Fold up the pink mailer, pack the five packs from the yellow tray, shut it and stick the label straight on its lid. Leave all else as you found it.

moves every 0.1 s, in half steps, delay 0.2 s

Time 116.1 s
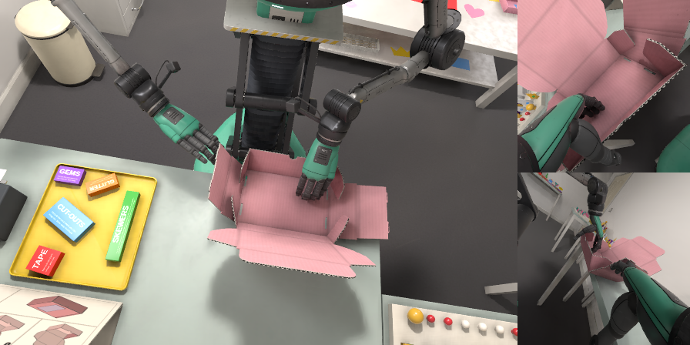C565 R482683350533591476575459448096t515464607i521630607m504630608r488631604l469625583e403585404 L550688336504599510529489595085t515503625i521403626m504403625r487403622l472402606e625635403

R504478498509504514500t500511509i500488510m500489510r500488510l502489511
R502484498506500510500t501509507i500488509m500488509r500488509l501489510
R504488496506498506500t501506504i500488508m500488508r500488508l501489509
R508488496506498504500t500504502i500487507m500487506r500487506l500490507e501504512 Le500502498
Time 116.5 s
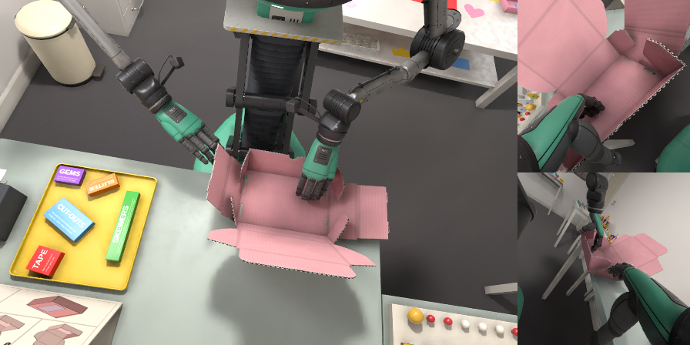C565 R482681350526594480576467444096t515473614i521620615m504621617r488621613l471616593e402584407 L550688336504599510529489595085t515503625i521403626m504403625r487403622l472402606e625635403

R508488496504498504500t500504502i500485505m500487504r500487504l500491506e499510518 Li500500499e498500496
R500490494504500508500t500505503i500486503m500488502r500488502l500491505e499510522 Le498502496
R497488486504498508500t500508504m500489500r500489501e500502506 Lm500492501
R497486480504494508500t500509504i500491500m500488500r500488500l500494503
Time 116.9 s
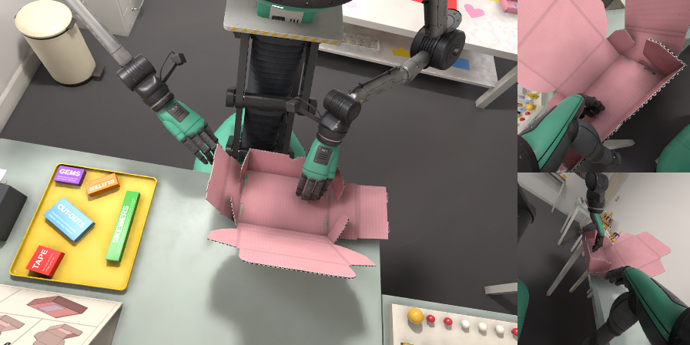C565 R483678350523596484578472444096t515480619i521604625m504605625r488606621l472604602e402584409 L550688336504599510529489595085t515503625i521403626m504403625r487403622l472402606e625635403

R501484476502492508500t500512503i500489500m500488500r500489500l500493503 Li500500501
R503486474504488508500t500511502i500490500m500488500r500489500l500492503
R504484468504484508500t500509501i500489500m500488500r500488500l501490502
R506484462504480506500t500511500i500489500m500488500r500488500l500488501 Lm501492501
